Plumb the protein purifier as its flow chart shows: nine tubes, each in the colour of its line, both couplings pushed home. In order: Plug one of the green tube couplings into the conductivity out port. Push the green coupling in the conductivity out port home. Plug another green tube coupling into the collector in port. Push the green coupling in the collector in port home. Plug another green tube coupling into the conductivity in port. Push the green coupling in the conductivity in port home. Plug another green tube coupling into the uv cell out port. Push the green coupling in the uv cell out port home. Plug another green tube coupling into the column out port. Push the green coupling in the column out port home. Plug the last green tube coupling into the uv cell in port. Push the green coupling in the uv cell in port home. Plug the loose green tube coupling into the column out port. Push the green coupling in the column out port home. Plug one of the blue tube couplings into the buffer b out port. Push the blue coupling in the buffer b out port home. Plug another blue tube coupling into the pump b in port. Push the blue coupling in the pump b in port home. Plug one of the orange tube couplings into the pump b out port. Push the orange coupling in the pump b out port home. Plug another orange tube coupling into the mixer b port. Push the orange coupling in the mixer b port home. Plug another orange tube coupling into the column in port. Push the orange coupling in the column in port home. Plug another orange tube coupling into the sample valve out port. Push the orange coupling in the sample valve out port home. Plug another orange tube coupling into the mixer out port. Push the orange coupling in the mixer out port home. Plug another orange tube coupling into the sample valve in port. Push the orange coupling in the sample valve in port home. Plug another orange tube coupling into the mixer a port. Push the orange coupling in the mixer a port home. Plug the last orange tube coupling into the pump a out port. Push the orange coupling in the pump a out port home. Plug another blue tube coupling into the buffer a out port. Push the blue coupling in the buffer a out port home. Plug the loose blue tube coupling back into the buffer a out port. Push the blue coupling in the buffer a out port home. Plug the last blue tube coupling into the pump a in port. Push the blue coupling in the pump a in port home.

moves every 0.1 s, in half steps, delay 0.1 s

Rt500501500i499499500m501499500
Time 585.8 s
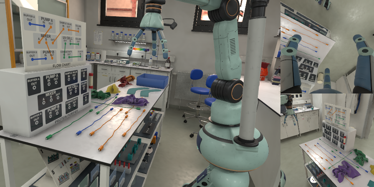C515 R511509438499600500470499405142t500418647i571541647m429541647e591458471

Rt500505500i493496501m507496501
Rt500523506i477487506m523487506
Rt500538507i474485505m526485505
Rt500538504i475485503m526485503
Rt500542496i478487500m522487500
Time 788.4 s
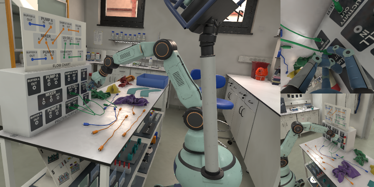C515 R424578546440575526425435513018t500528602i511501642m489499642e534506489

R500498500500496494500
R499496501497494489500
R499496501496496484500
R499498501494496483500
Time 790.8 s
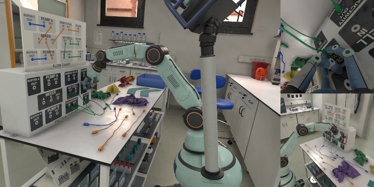C515 R419576547452586519414449511018t500528602i512499642m489495641e525514494

Ri510506498m490506498
Ri507506502m492507503
Ri500504505m499507506
Ri495502504m505505505
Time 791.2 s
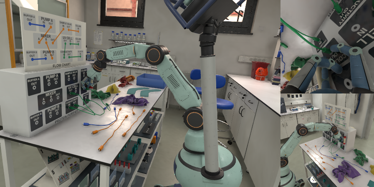C515 R419576547452585519414449511033t500528602i522507642m478505642e525513494

Ri494501504m505503504
Rt500500499i496501503m504502502
hold
hold
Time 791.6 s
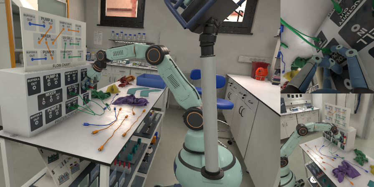C515 R419576547452585519414449511028t500528602i517509646m482509646e525513494

Rt500500501m501501501
Rm502502501
R503496500t500488522m501500500
R507474499t500452543i504503500m495503500
R513454496500502500500t500452538
R514454494501506504500m496502500
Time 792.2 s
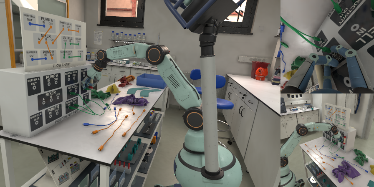C515 R420572547452585519415449511012t500500636i518510647m482510647e527512493

R513468496503514511500
R510480496501528524500t500496501
R510486496498540535500
R513494496493544544500t500498501
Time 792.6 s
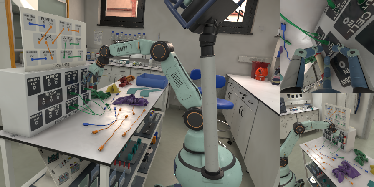C515 R422566546445578528425439524031t500478646i521512647m479512647e534505488

R511504497490540547500
R508510500487532544500
R504510501486526542500
R503512503483522542500
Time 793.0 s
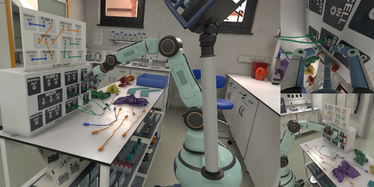C515 R424566546431561539458422546032t500476647i521512647m479512647e541501484

R500514500477518545500
R499516501470514549500
R497518500467508549500
R497520497463502548500
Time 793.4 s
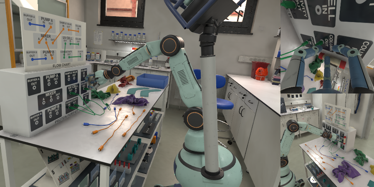C515 R424568547420544540488422562032t500476647i521512647m479512647e541501485

R496518499459500546500
R497522500460498539500
R496528501470496527500
R496530501482496513500
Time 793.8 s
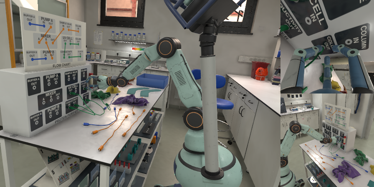C515 R422572546408526530511444582032t500476647i521512647m479512647e537504489

R496528501
R497520503497500500500
R499512501
hold
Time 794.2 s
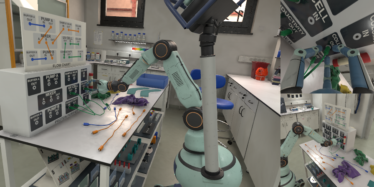C515 R422578546406523526512452587032t500476647i521512647m479512647e534507492

hold
R499500501501500499500t500503500i498499500m503499500
R497500503t500506500i495497500m505497500
hold
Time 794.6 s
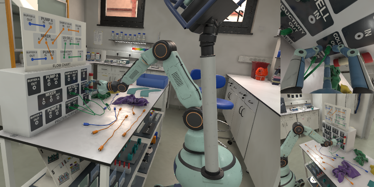C515 R421578547407524527512451586029t500478647i520512647m480511647e534507493

Rt500506500i495497500m505497500
Rt500505500i495497500m505497500
Rt500505500i495497500m505497500
R497498500t500506500i495497500m505497500
